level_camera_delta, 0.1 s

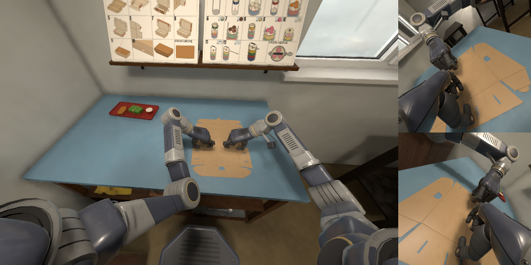R 170 561 390, -14 99 1, -99 -14 5, 20, tips 17 23 107, 17 72 108, 6 44 74, -10 40 66, -21 39 60. L 24 562 399, 14 99 0, -99 14 5, 20, tips 17 -22 106, 17 -71 108, 6 -44 74, -10 -40 66, -21 -39 60. Base. Head 4 48. Camera 574, 0 74 67, 100 0 0

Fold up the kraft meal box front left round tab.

R500502499500500500495t501505500i501495500m499500500r500500500l500500500 L500502499500500500496t500495500i501505499m500500500r500499500l500500500 B500500500
